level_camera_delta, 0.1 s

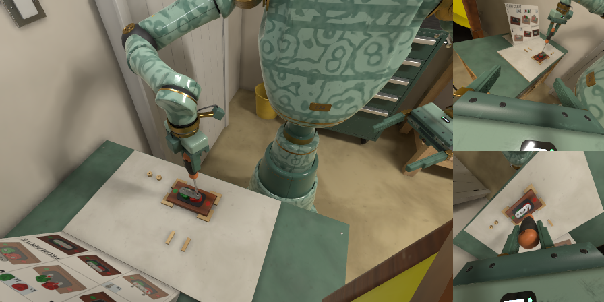R -96 478 384, 0 100 0, 66 0 -75, 33. L 388 403 368, -90 39 -20, -24 -5 97, 110. Base. Camera 709, -1 75 66, 100 1 0

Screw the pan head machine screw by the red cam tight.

R501500500501442500491 L500500500 B500500500
